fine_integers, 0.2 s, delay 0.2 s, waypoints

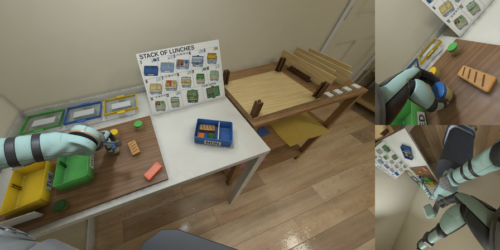R 139 -451 630, 38 83 41, -28 53 -80, 81, tips 13 -10 103, 18 89 104, 3 90 105. L 378 425 55, 0 -1 -100, -82 -57 0, 29, tips 13 -18 104, 20 -60 105, 5 -59 105. Base. Head 16 42. Camera 135 23 569, 63 21 -75, 28 -96 -3
13913,-45116,63006,-10259,5088,600,8060,1263,-1035,10330,1781,8898,10428,342,8963,10528,37793,42527,5547,27810,-14502,21,2866,1262,-1838,10422,1978,-6005,10510,546,-5922,10479,0,0,0,2809,7272

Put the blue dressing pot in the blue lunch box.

13899,-45172,62998,-10279,5086,569,8060,1258,-1031,10331,1785,8896,10429,337,8961,10529,38982,40014,8415,27800,-14502,13,1350,1394,-3051,10148,1898,-5326,10362,535,-5348,10307,-41,30,-7,2801,7264
